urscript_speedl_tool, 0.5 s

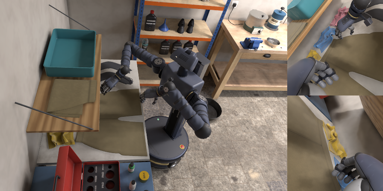R -116 1309 1214, -42 91 -5, -50 -27 -82, 50, tips 15 14 124, 21 79 125, 4 80 125, -12 80 122, -28 82 109. L 183 1114 983, 0 100 -1, 91 -1 -41, 50, tips 15 -15 124, 21 -79 125, 4 -80 126, -12 -80 122, -28 -82 109. Base. Camera 2204, 10 73 68, 99 -13 0

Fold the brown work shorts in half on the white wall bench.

speedl(in_tool([-0.020, 0.023, 0.047, -0.04, -0.06, -0.13]), a=5) # right
rq_move(121) # right
set_thumb([0.000, 0.000, 0.000]) # right
set_index([0.000, 0.000, 0.000]) # right
set_middle([0.000, 0.000, 0.000]) # right
set_ring([0.000, 0.000, 0.000]) # right
set_little([0.000, 0.000, 0.000]) # right
speedl(in_tool([0.119, -0.106, 0.111, 0.00, -0.01, 0.34]), a=5) # left
rq_move(123) # left
set_thumb([0.000, 0.000, 0.000]) # left
set_index([0.000, 0.000, 0.000]) # left
set_middle([0.000, 0.000, 0.000]) # left
set_ring([0.000, 0.000, 0.000]) # left
set_little([0.000, 0.000, 0.000]) # left
set_base([0.000, 0.000, 0.000])
